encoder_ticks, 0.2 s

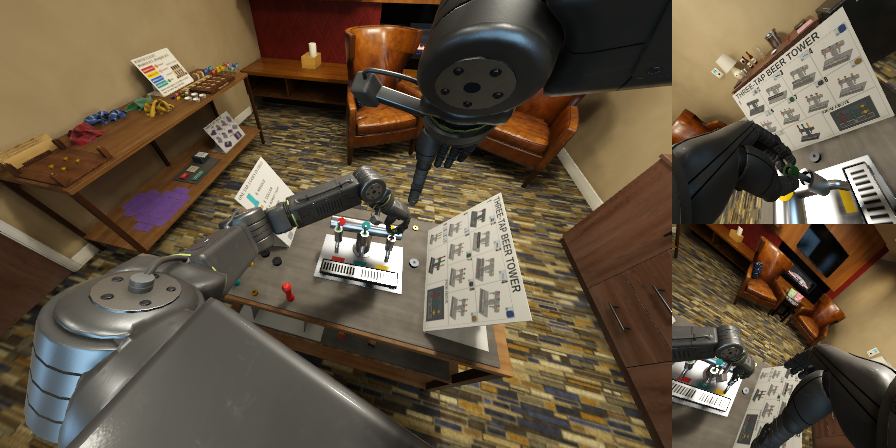R joints 149 9 -111 110 106 -67 94, 408 56 569, 0 0 -100, 100 0 0, 81, tips 13 -10 103, 18 89 104, 3 90 105, -11 90 102, -24 88 86. L joints 46 31 -50 88 61 -64 -14, 567 92 247, 0 0 -100, -60 80 0, 10, tips 12 -27 104, 21 -49 106, 5 -49 105, -8 -36 48, -18 -34 44. Torso joints 928. Base. Camera 121 39 773, 56 32 -77, 49 -87 0
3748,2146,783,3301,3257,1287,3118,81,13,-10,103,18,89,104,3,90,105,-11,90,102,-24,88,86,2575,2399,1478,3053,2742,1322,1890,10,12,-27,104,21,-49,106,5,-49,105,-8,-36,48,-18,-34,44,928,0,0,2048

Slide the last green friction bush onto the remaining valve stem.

3748,2146,783,3301,3257,1287,3118,81,13,-10,103,18,89,104,3,90,105,-11,90,102,-24,88,86,2569,2396,1476,3046,2739,1331,1884,0,13,-34,103,20,-46,105,5,-45,104,-8,-35,49,-18,-34,44,928,0,0,2048
